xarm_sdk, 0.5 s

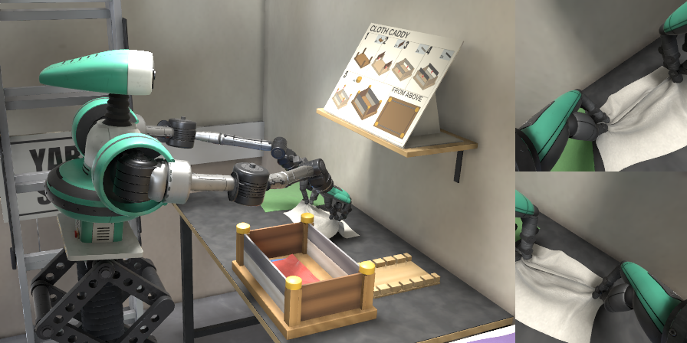R 717 -1 863, 1 11 -99, 100 -2 1, 0, tips 12 54 117, 22 41 122, 5 62 122, -10 43 56, -22 42 51. L 716 167 857, 1 -10 -99, -100 1 -1, 0, tips 12 -39 125, 23 -49 125, 6 -55 124, -10 -44 55, -22 -42 50. Base. Camera -215 -1569 1660, 37 87 -34, 92 -38 2
right.set_servo_cartesian([716.7, -1.2, 863.1, 179.6, -6.5, 89.0])
right.set_gripper_position(0)
right.move_thumb(11.8, 54.2, 117.2)
right.move_index(21.8, 41.0, 122.2)
right.move_middle(5.3, 61.7, 122.1)
right.move_ring(-9.8, 42.6, 55.7)
right.move_little(-21.9, 41.6, 51.0)
left.set_servo_cartesian([715.7, 166.6, 857.3, -179.5, -5.8, -90.9])
left.set_gripper_position(0)
left.move_thumb(12.3, -38.5, 125.1)
left.move_index(23.3, -49.3, 125.3)
left.move_middle(5.7, -54.9, 123.8)
left.move_ring(-10.2, -43.5, 55.4)
left.move_little(-22.1, -42.1, 50.5)
base.move(0.0, 0.0, 0.0)

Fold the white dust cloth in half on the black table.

right.set_servo_cartesian([717.1, -1.1, 866.9, 179.6, -6.5, 89.0])
right.move_thumb(19.2, 71.1, 106.0)
right.move_index(16.9, 29.2, 115.4)
right.move_middle(5.2, 52.8, 118.1)
right.move_ring(-10.7, 42.4, 55.9)
right.move_little(-21.6, 41.6, 51.1)
left.set_servo_cartesian([716.2, 166.5, 864.7, -179.5, -5.8, -90.9])
left.move_thumb(17.2, -61.5, 116.0)
left.move_index(20.1, -38.2, 120.7)
left.move_middle(5.5, -49.2, 121.3)
left.move_ring(-10.2, -43.2, 55.4)
left.move_little(-21.5, -41.8, 50.6)
base.move(-0.1, -0.2, 0.0)
